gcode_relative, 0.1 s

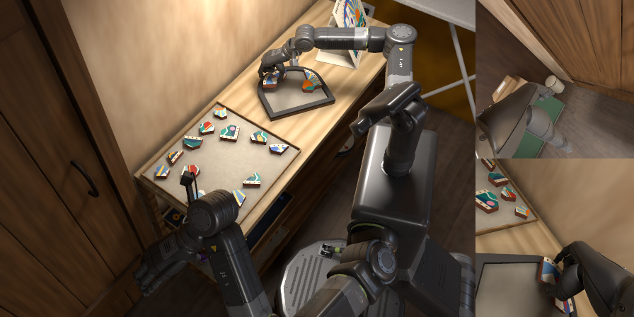R 476 -491 67, 0 1 -100, 100 10 1, 28, tips 15 16 124, 15 75 125, 6 45 63, -10 42 56, -22 42 51. L 447 396 365, 0 0 -100, -76 -65 0, 96, tips 15 12 123, 21 -106 124, 4 -106 125, -13 -107 122, -28 -104 102. Base. Camera 189 665 1240, 20 -54 -82, -95 -33 -1

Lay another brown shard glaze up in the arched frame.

T1 G91 G1 X-0.1 Y-3.6 Z-0.6 A0.0 B0.0 C-1.5 S13.5
